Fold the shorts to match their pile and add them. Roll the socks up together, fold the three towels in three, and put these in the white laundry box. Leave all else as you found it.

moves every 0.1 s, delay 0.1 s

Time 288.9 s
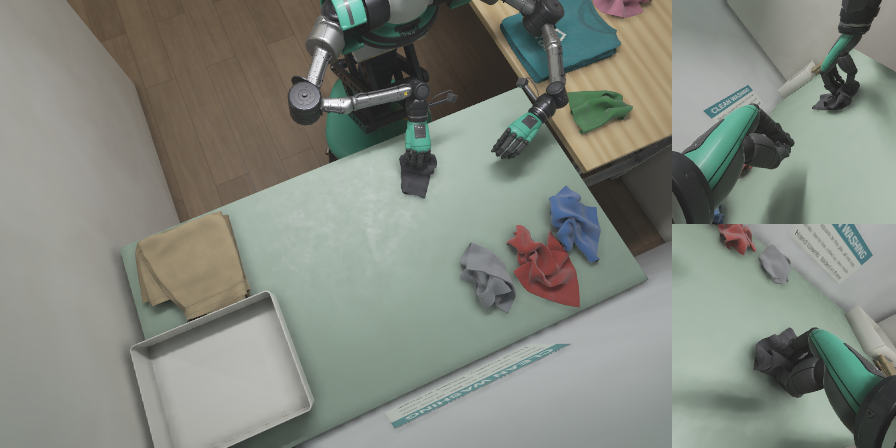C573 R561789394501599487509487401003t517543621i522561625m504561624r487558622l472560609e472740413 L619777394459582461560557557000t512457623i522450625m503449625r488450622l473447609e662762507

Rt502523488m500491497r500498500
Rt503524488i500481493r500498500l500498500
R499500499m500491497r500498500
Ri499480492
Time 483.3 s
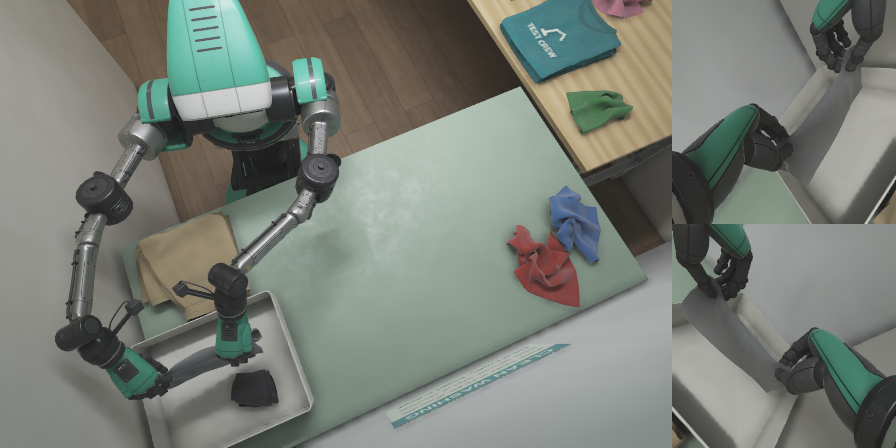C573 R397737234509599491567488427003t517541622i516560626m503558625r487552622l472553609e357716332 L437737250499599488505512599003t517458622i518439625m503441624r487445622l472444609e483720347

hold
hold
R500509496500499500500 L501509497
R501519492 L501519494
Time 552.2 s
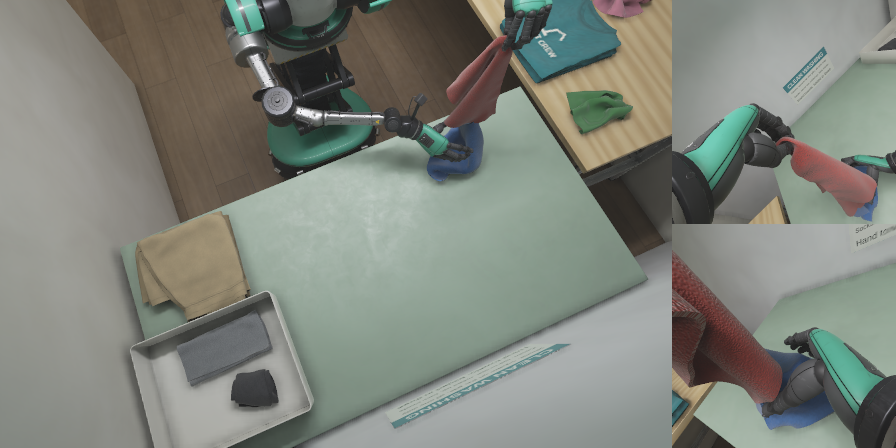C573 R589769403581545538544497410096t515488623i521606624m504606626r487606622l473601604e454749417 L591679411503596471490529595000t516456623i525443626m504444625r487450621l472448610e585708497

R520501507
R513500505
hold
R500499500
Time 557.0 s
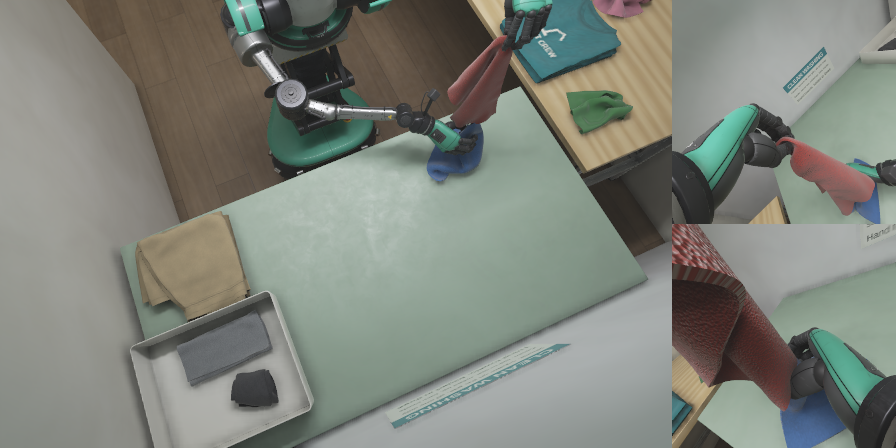C573 R597770406581545537543497410016t517538620i521568624m504571624r487573622l472576609e462748421 L591679411503596471490529595000t516456623i525443626m504444625r487450621l472448610e585708497

Rt499478503i500511501m500508501r500507500l500506500
Ri500507501
hold
hold
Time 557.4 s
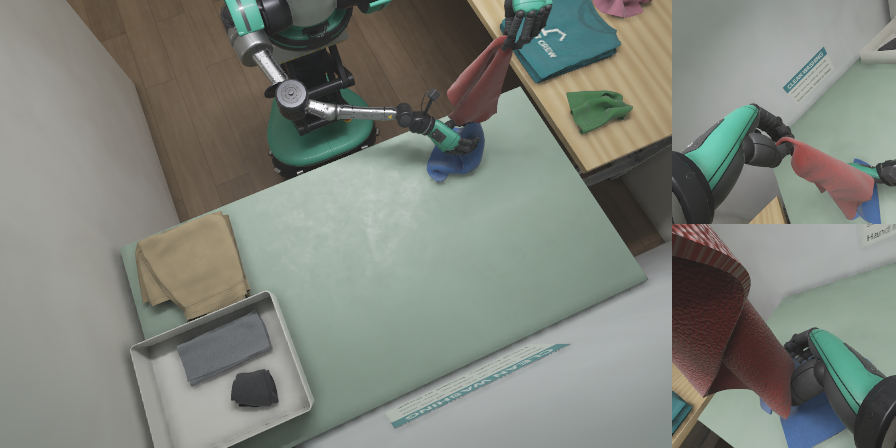C573 R597770407581545538543497410048t515515624i521579625m504579625r487580622l472581609e462748421 L591679411503596471490529595000t516456623i525443626m504444625r487450621l472448610e585708497

hold
Rt500502500r500496500l500496500
Rt500512499i500494499m500498500r500494500l500494500
Rt501523496i500488498m500494499
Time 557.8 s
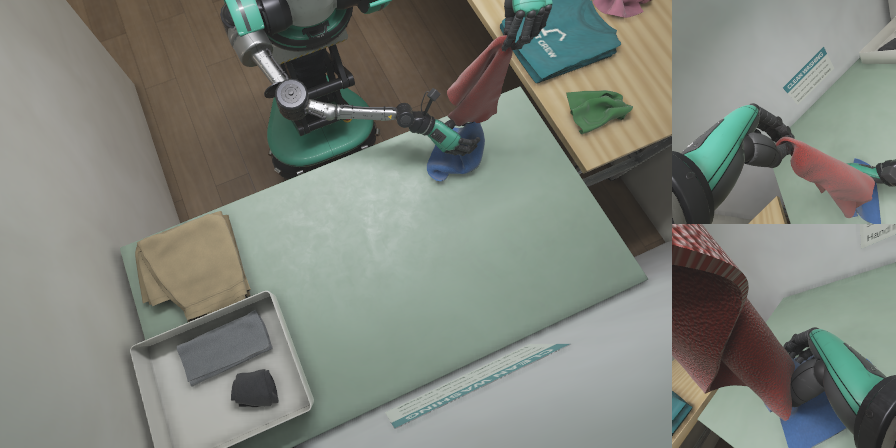C573 R597770407581545538543497410049t515515624i521579626m504579625r487578622l472579609e462748421 L591679411503596471490529595000t516456623i525443626m504444625r487450621l472448610e585708497

Rt502530492i500484497m500491498r500497500l500497500
Rt502526491i500485497m500490498r500496500l500496500
R499500501t501513496m500492499r500493500l500494500
Rt500504500i500494499m500494500r500492500l500493500
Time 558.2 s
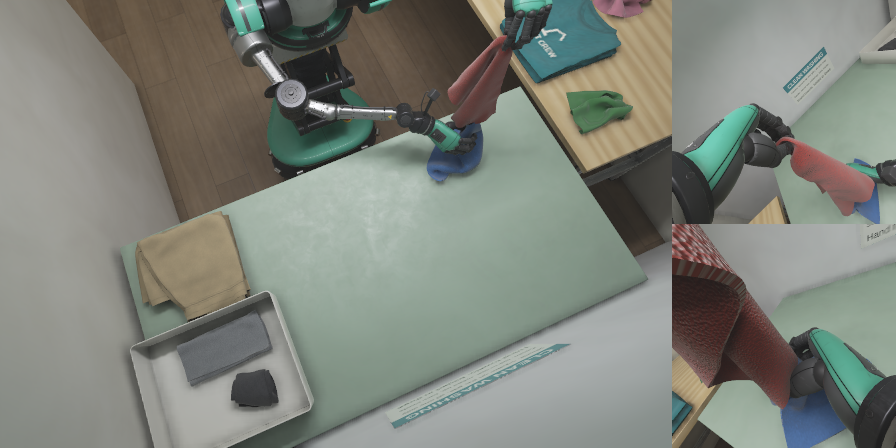C573 R597770407581545537543497410005t517546617i521563623m504569623r487572622l472574609e462748421 L591679411503596471490529595000t516456623i525443626m504444625r487450621l472448610e585708497

Rt500499502i500496500r500493500l500494500
Rt499495503i500498500m500499501r500495499l501495500
Ri500497500m500499501r500496499l501495500
R500500501t499495503i500499501
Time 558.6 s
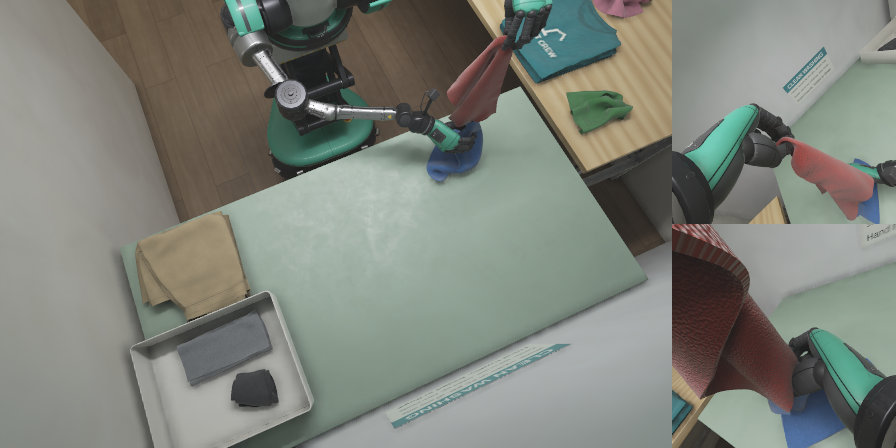C573 R597770407581545538543497410004t516544619i521561623m504565624r487564622l472567610e462748421 L591679411503596471490529595000t516456623i525443626m504444625r487450621l472448610e585708497

Rt501505499i500496500m500497500r500498500
Rt502517493i499490497m500493498r500498500l500498500
Rt502515494r500497500l500497500
Rt502519491i499487495m500493498r500497500
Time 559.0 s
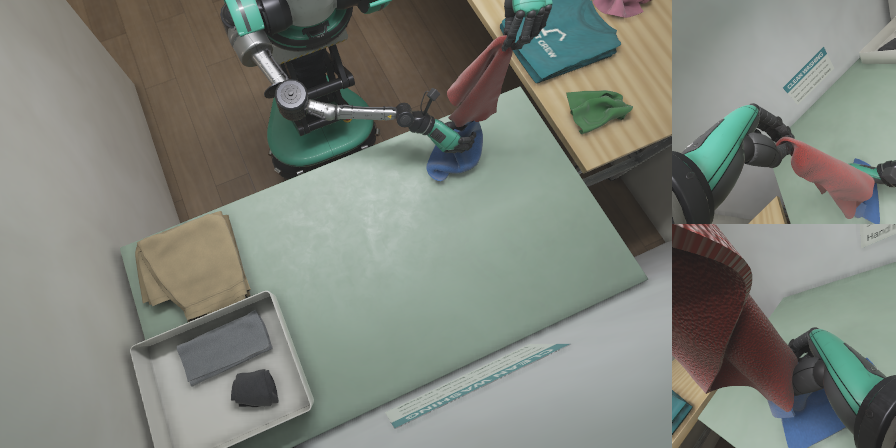C573 R597770407581545537543497410000t516544620i520559624m504560623r487561621l473562610e462748421 L591679411503596471490529595000t516456623i525443626m504444625r487450621l472448610e585708497

Rt503520490i500486495r500497500l500497500
Rt503521489i500485494m500495498
Rt503521489i500484494m500495498r500498500l500498500
Rt503521489i499483494m501494498r500498500l500498500
hold
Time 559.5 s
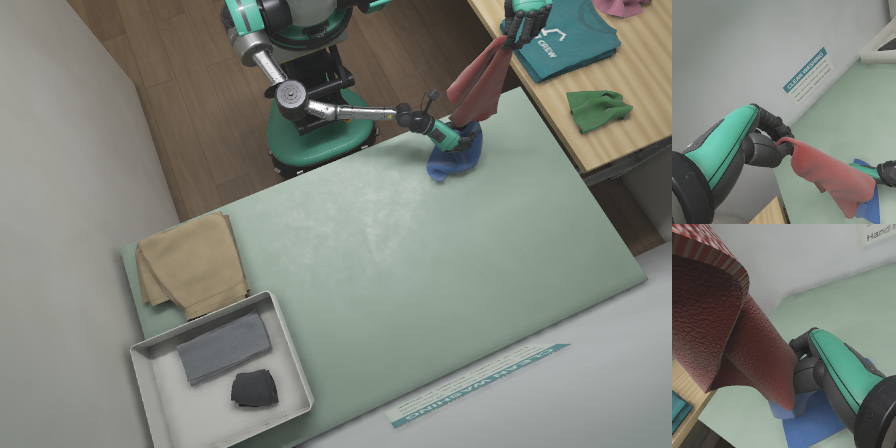C573 R597770407581545537543497410000t516546620i521559624m504558623r487557621l473559610e462748421 L591679411503596471490529595000t516456623i525443626m504444625r487450621l472448610e585708497

Rt503522488r500498500
Ri500482493m500494498l500499500
Rt504523488l500499500
Rm500493498r500499500l500499500
Rr500499500l500499500
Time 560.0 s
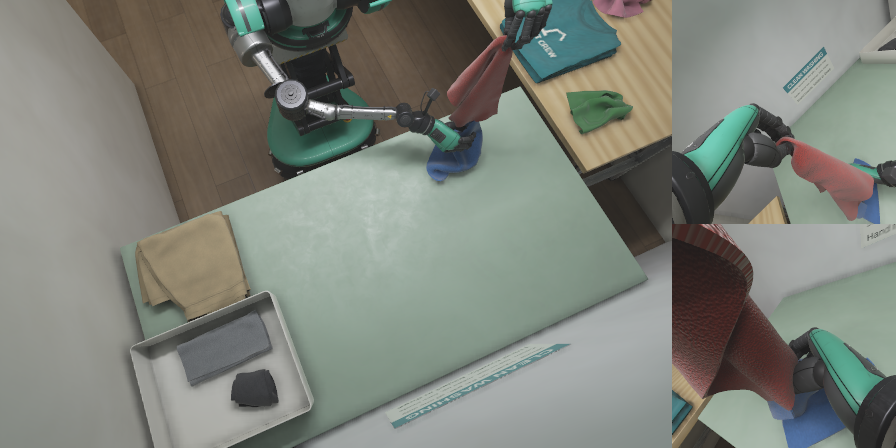C573 R597770407581545538543497410000t516545621i520559625m504557624r487555621l473557610e462748421 L591679411503596471490529595000t516456623i525443626m504444625r487450621l472448610e585708497

Rt503524487l500499500
Ri499481493r500499500l500499500
hold
Rm501493497r500499500l500499500
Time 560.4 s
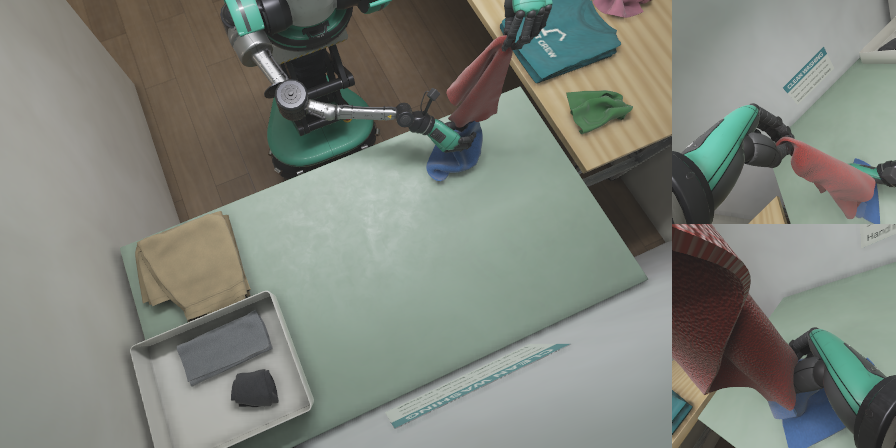C573 R597770407581545537543497410000t516545621i520558625m504556624r487554621l472556610e462748421 L591679411503596471490529595000t516456623i525443626m504444625r487450621l472448610e585708497

Rt504525487i500481492r500499500
hold
Rm500493497r500499500l500499500
hold
Rt504525486i502480492
hold
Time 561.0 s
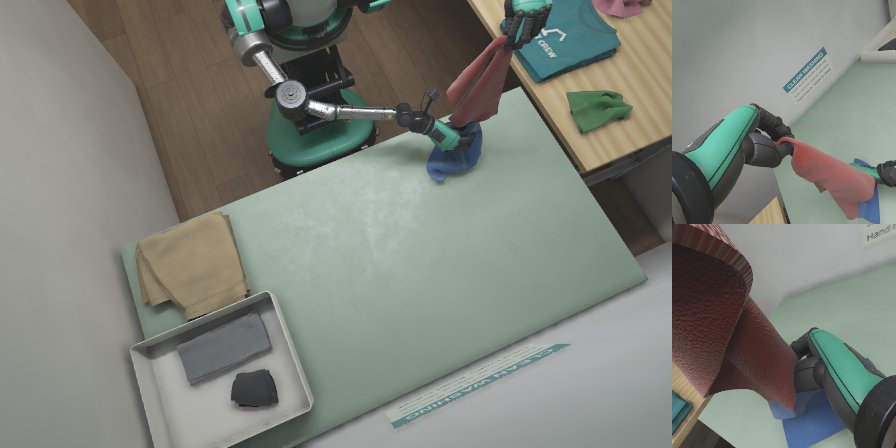C573 R597770407581545538543497410000t515545621i518558625m504556624r487552622l472554610e462748421 L591679411503596471490529595000t516456623i525443626m504444625r487450621l472448610e585708497

hold
Rt502525486m501492496r500499500
Rl500499500
hold
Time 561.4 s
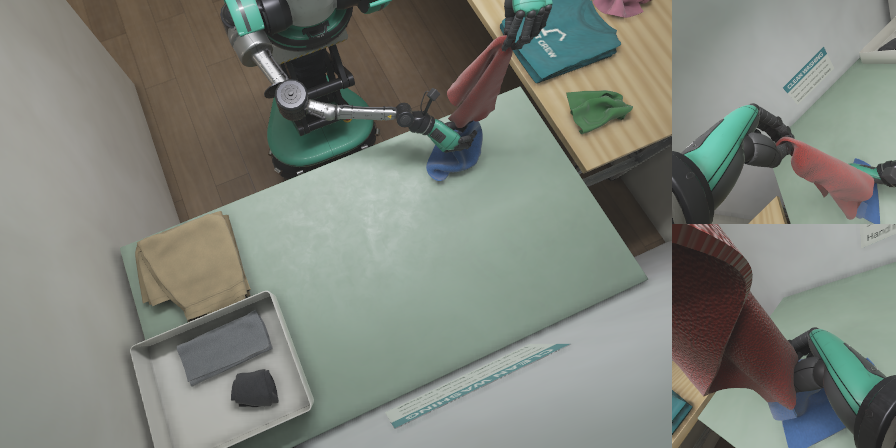C573 R597770407581545537543497410000t518546621i525557625m504555624r487552622l472554610e462748421 L591679411503596471490529595000t516456623i525443626m504444625r487450621l472448610e585708497

hold
hold
hold
hold
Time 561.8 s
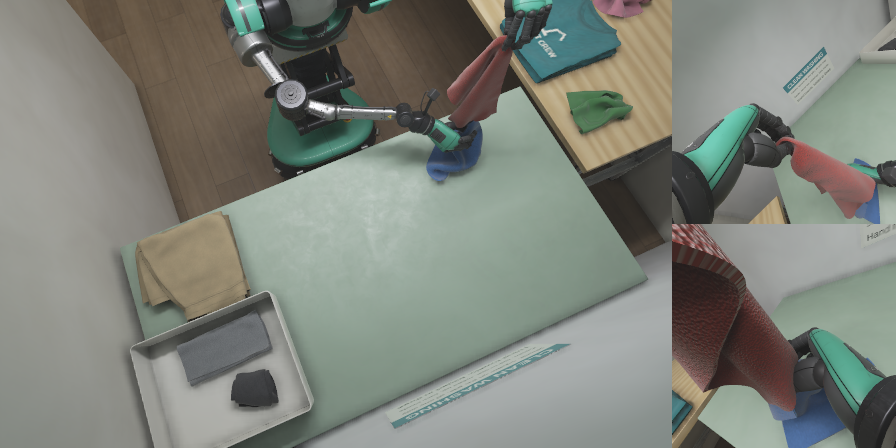C573 R597770407581545537543497410000t518546621i525557625m505555624r487552622l472553610e462748421 L591679411503596471490529595000t516456623i525443626m504444625r487450621l472448610e585708497

hold
hold
hold
hold
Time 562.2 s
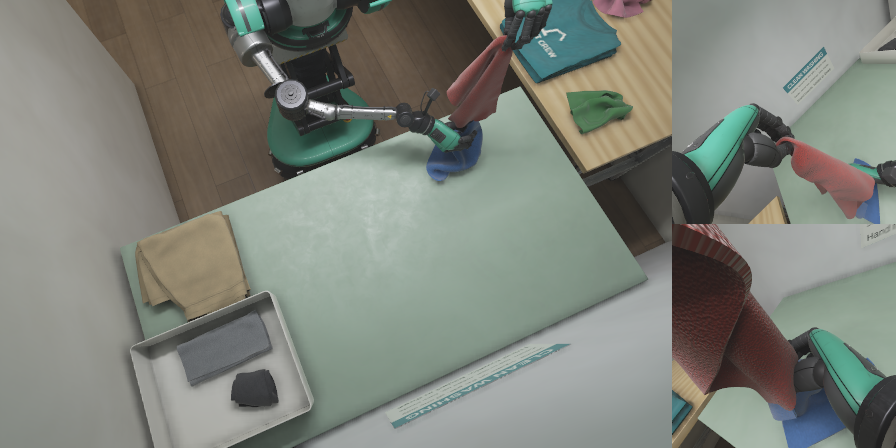C573 R597770407581545537543497410000t518546621i525557625m505555624r487552622l472553610e462748421 L591679411503596471490529595000t516456623i525443626m504444625r487450621l472448610e585708497

hold
hold
hold
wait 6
R497500498499499501500 L501499501
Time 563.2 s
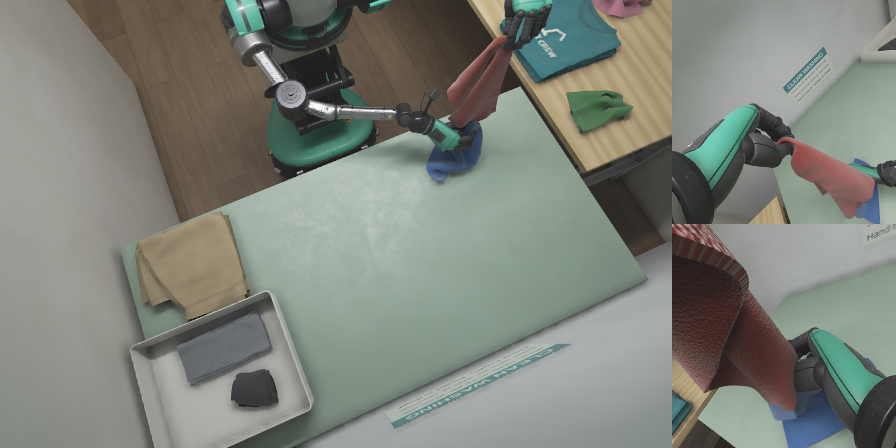C573 R597770407581545537543497410000t518546621i525557625m505555624r487552622l472553610e462748421 L591679411503596471490529595000t516456623i525443626m504444625r487450621l472448610e585708497

R494502495 L503499502
R492502493499499502500 L504499503
R492503493499499502500 L504499503
R492502494498499502500 L505498502
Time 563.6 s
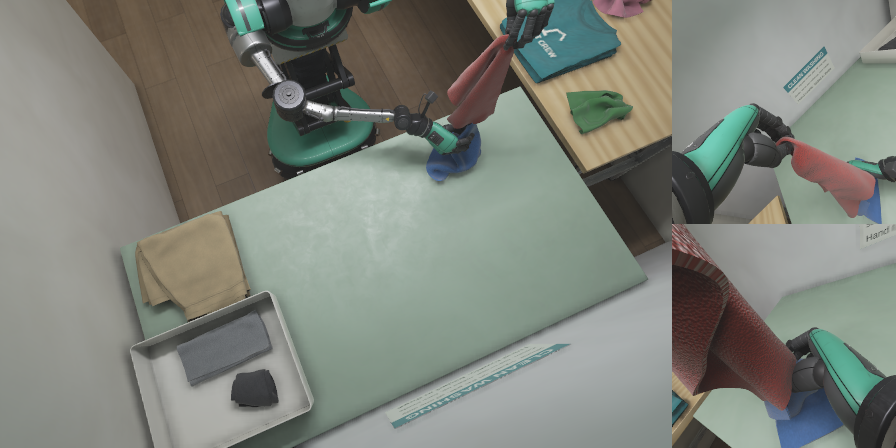C573 R594771405579548538545497411000t518546621i525557625m505555624r487552622l472553610e461747420 L592679412503596471490529595000t516456623i525443626m504444625r487450621l472448610e586708497

R492504494499499503500 L505498502
R492503494499499503500 L504498502
R492503493499499502500 L504499503
R492503494499498502500 L504498503
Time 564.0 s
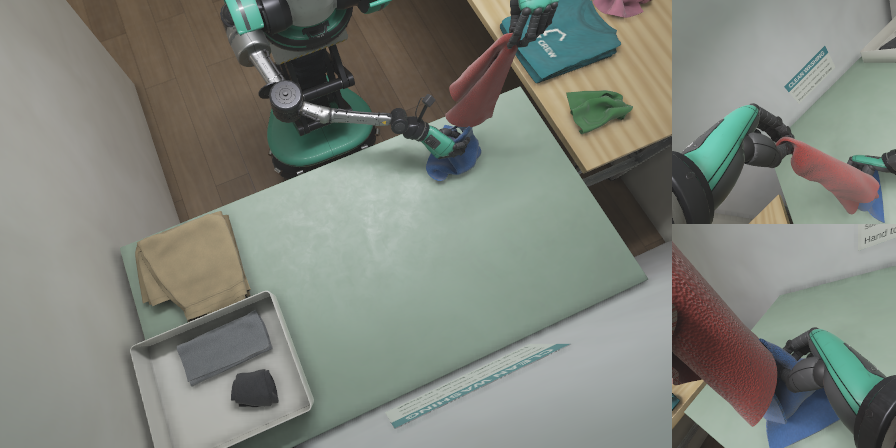C573 R592773402577551538546497411000t518546621i525557625m505555624r487552622l472553610e459746418 L594678412503596471490529595000t516456623i525443626m504444625r487450621l472448610e586708497

R492503493499498502500e495492496 L504498502
R492503494498499503500 L504498502
R492503494498499503500 L504499502
R492503494 L504498503
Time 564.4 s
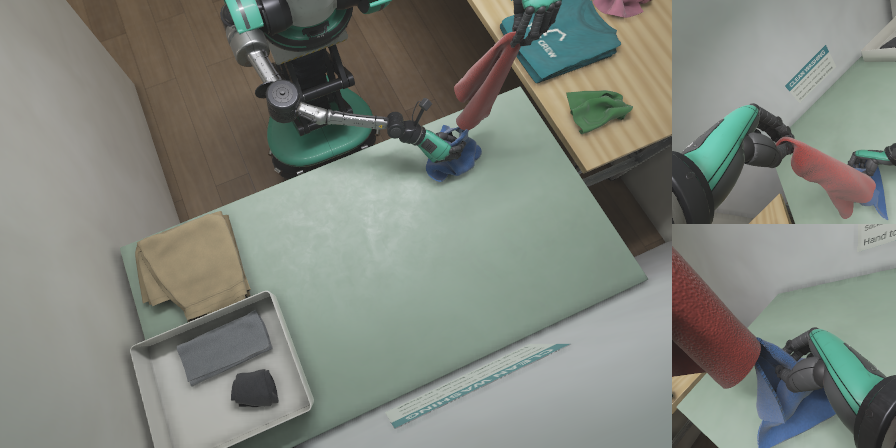C573 R588774400575554538548496412000t518546621i525557625m505555624r487552622l472553610e456743417 L596678413503596471490529595000t516456623i525443626m504444625r487450621l472448610e586708497

R492503493499499502500 L504497503
R492504494499499503500 L505497503
R492504494499498503500 L504497503
R492504494499498502500 L504498503
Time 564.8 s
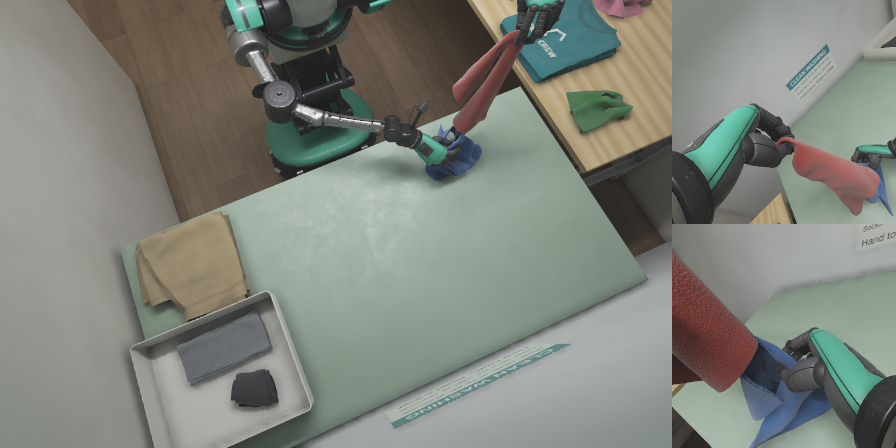C573 R585775397573556539549497413000t518546621i526557625m505555624r487551622l472553610e454742416 L598678414503596471490529595000t516456623i525443626m504444625r487450621l472448610e586708498

R492504493499499502500 L504497503
R492505494499499503500 L505497502
R492506494498499503500 L505496503
R492506493499499503500 L504496503
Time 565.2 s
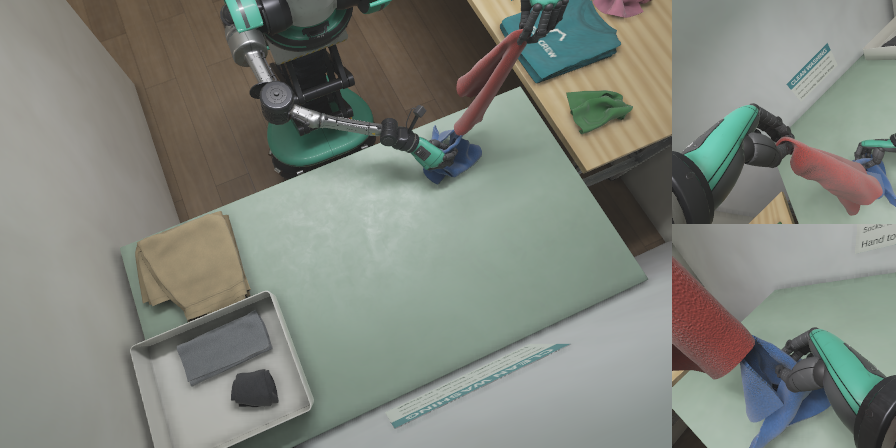C573 R582776394570559539551497414000t518546621i526557625m505555624r487551622l472553610e452742415 L600678414503596471490529595000t516456623i525443626m504444625r487450621l472448610e586708498

R492507493499499503500 L504496503
Rm500493497 L502496502
R497505498
hold
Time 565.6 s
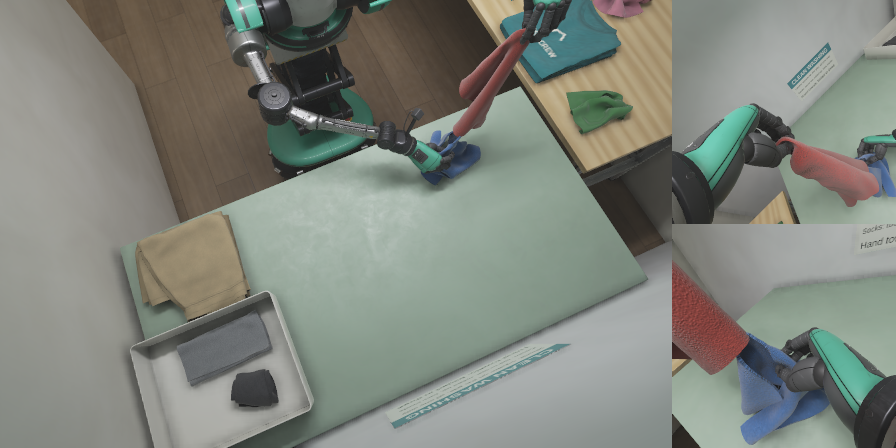C573 R580777392568561539552496415000t518546621i526557625m505554624r487551622l472553610e451742414 L601678415503596471490529595000t516456623i525443626m504444625r487450621l472448610e586708498

Rt501525486
hold
L500496502
hold
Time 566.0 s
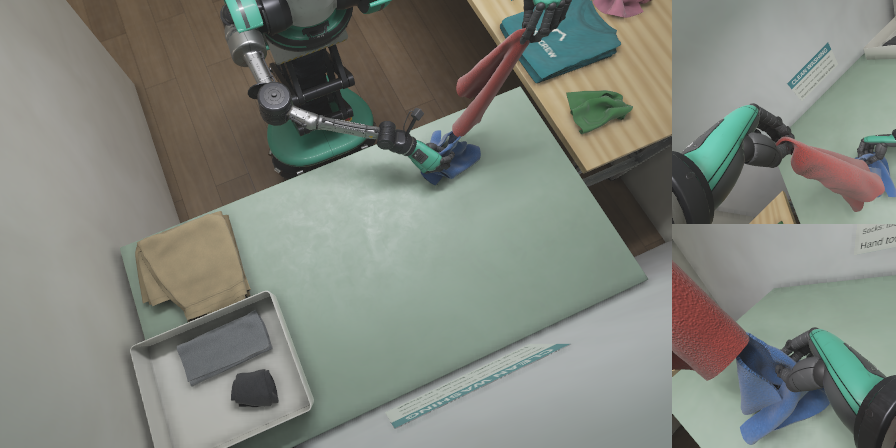C573 R580777392568561539552496415000t518546621i526557625m504554624r487551622l472553610e451742414 L601678415503596471490529595000t516455623i526443626m504444625r487450621l472448610e586707498

hold
hold
hold
hold
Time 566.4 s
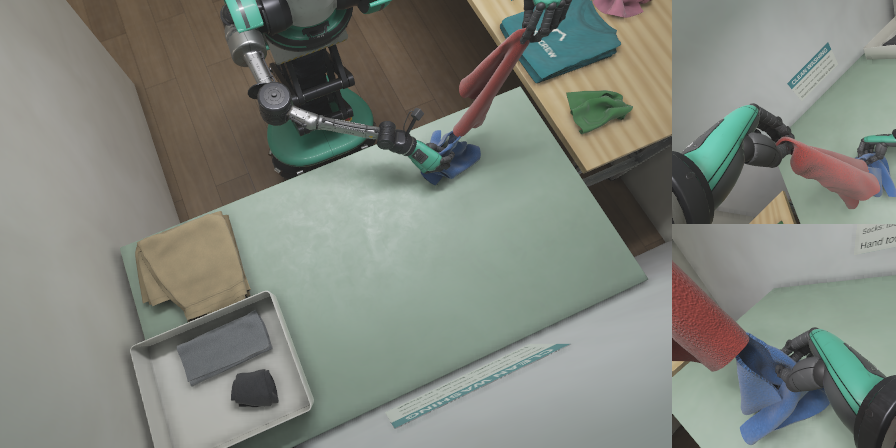C573 R580777392568561539552496415000t518546621i526557625m504554624r487551622l472553610e451742414 L602678415503596471490529595000t516455623i526443626m504444625r487450621l472448610e586708498

hold
hold
hold
hold
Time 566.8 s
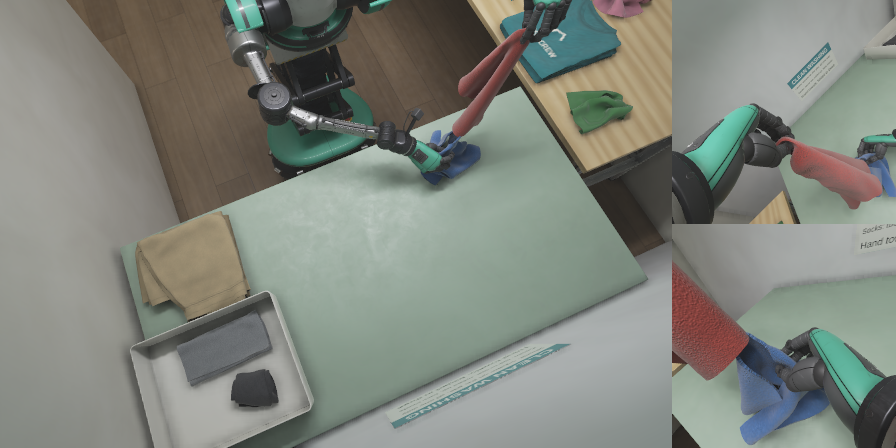C573 R580777392568561539552496415000t518546621i526557625m504554624r487551622l472553610e451742414 L602678415503596471490529595000t516455623i526443626m504444625r487450621l472448610e586708498

hold
hold
hold
hold
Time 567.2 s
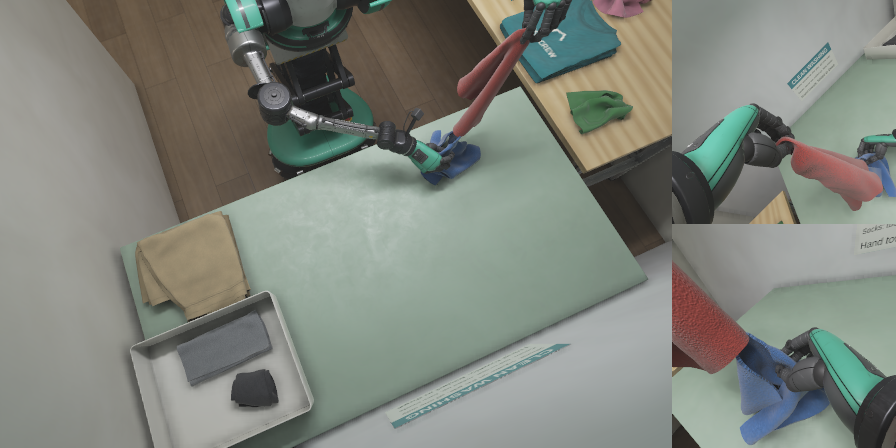C573 R580777392568561539552496415000t518546621i526557625m504554624r487551622l472553610e451742414 L602678415503596471490529595000t516455623i526443626m504444625r487450621l472448610e586708498

hold
hold
hold
hold
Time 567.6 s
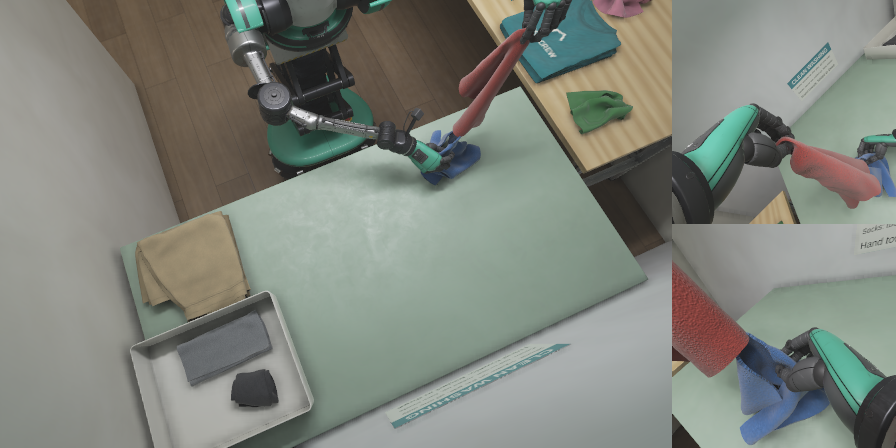C573 R580777392568561539552496415000t518546621i526557625m504554624r487551622l472553610e451742414 L602678415503596471490529595000t516455623i526443626m504444625r487450621l472448610e586708498

hold
hold
hold
hold
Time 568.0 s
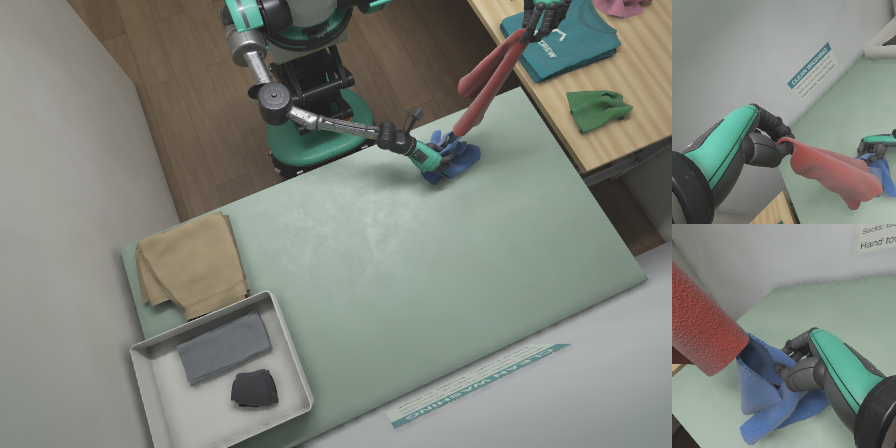C573 R580777392568561539552496415000t518546621i526557625m504554624r487551622l472553610e451742414 L602678415503596471490529595000t516455623i526443626m504444625r487450621l472448610e586708498

hold
hold
hold
hold
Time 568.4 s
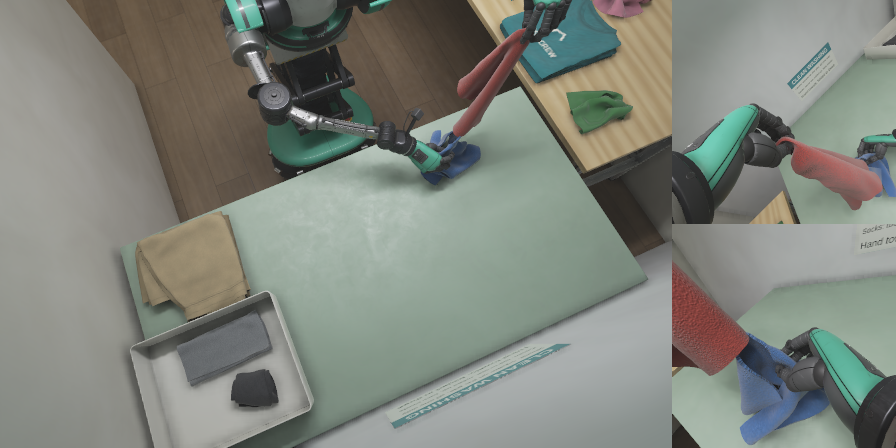C573 R580777392568561539552496415000t518546621i526557625m504554624r487551622l472553610e451742414 L602678415503596471490529595000t516455623i526443626m504444625r487450621l472448610e586708498

hold
hold
hold
hold
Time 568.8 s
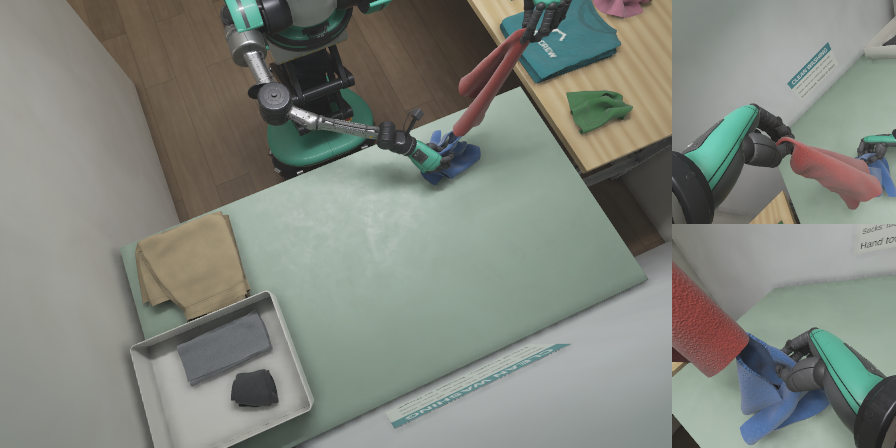C573 R580777392568561539552496415000t518546621i526557625m504554624r487551622l472553610e451742414 L602678415503596471490529595000t516455623i526443626m504444625r487450621l472448610e586708498

hold
R498506500 L500494502
R498507499 L500493502
R498508499 L500493502
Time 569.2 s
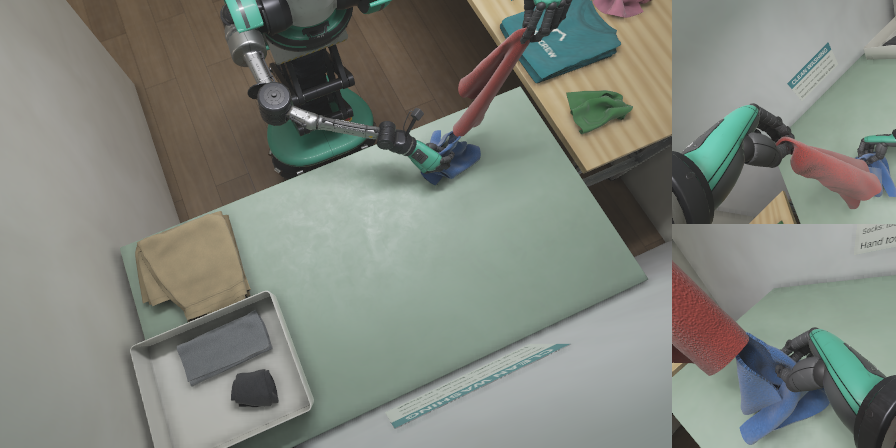C573 R580777392568561539552496415000t518546621i526557625m504554624r487551622l472553610e451742414 L602678415503596471490529595000t516455623i526443626m504444625r487450621l472448610e586707498

R498508499 L500493502
hold
hold
hold
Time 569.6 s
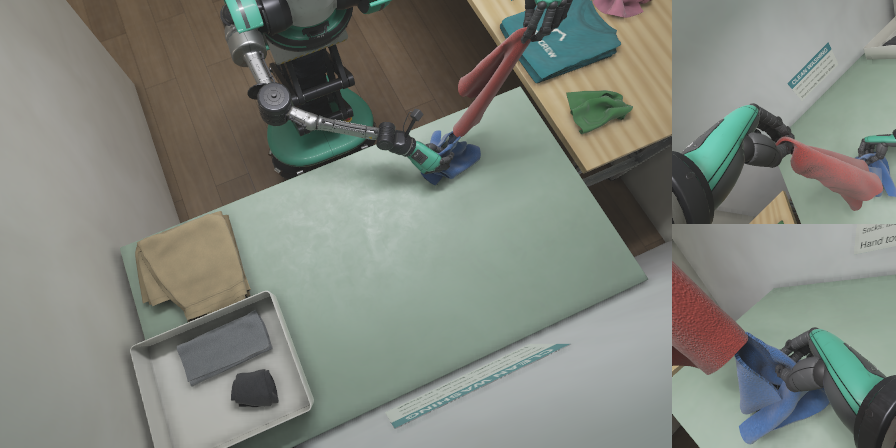C573 R580777392568561539552496415000t518547621i526557625m504554624r487551622l472553610e451742414 L602677415503596471490529595000t516455623i526443626m504444625r487450621l472448610e585707498

hold
R498508499 L499492503
R498509499 L500491503
R497510498 L500491503
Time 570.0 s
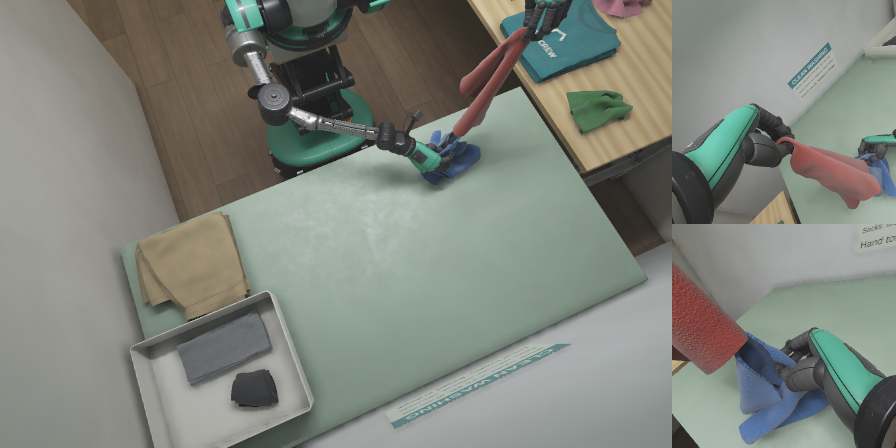C573 R580778392569561539552496415000t519547621i526557625m504554624r487551622l472553610e451743414 L602677415503596471490529595000t516455623i526443626m504444625r487450621l472448610e585707498

R497511498 L500491502
Re501500501
hold
hold
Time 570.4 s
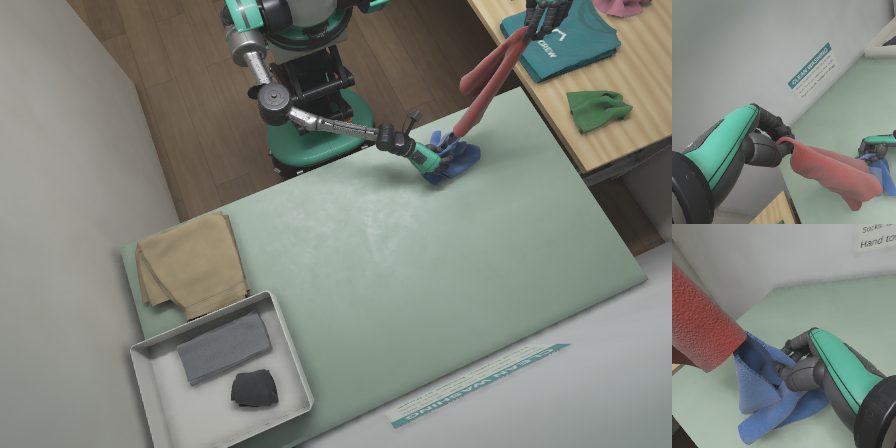C573 R580778392569561540553496415000t519547621i527558626m504554624r487551622l473553610e451743414 L602677415503596472490529595000t516455623i526443626m504443626r487450621l472448610e585706497

hold
hold
hold
hold
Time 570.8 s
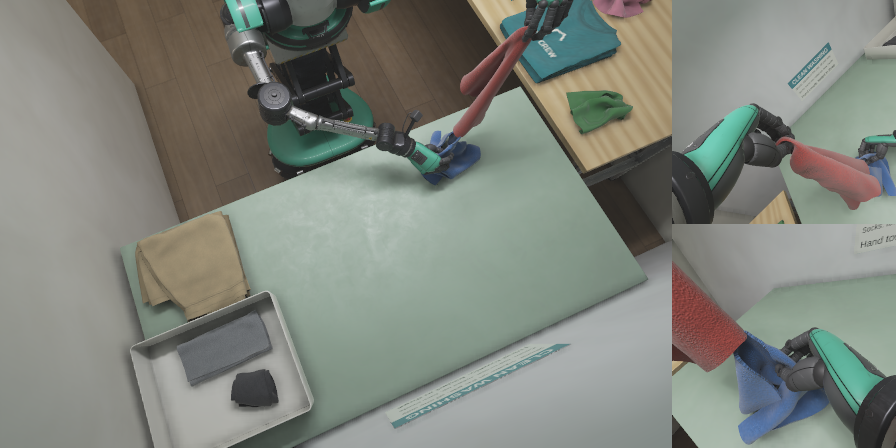C573 R580778392569561540553496415000t519547621i527558626m504554624r487551622l473553610e451742414 L602677415503596472490529595000t516455623i526443626m504443626r487450621l472448610e585706498

hold
hold
hold
hold
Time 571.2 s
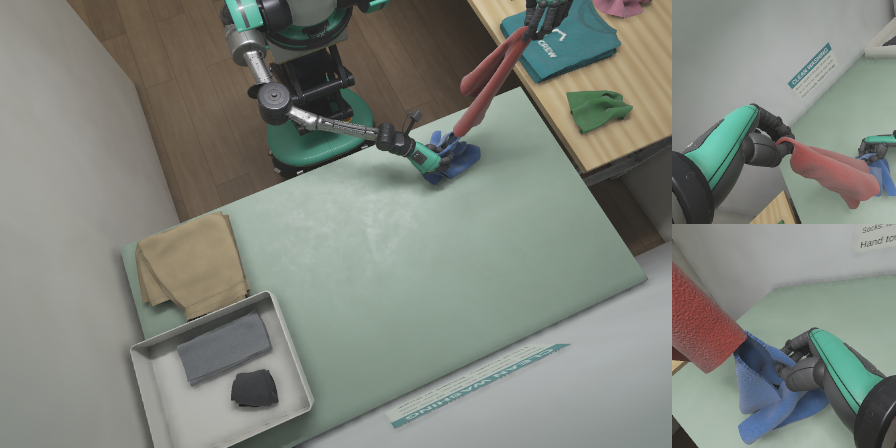C573 R580778392569561540553496415000t519547621i527558626m504554624r487551622l473553610e451742414 L602677415503596471490529595000t516455623i526443626m504443626r487450621l472448610e585706498

hold
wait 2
R497511499 L500491503
R497512498 L500490504
R497513498 L500489504
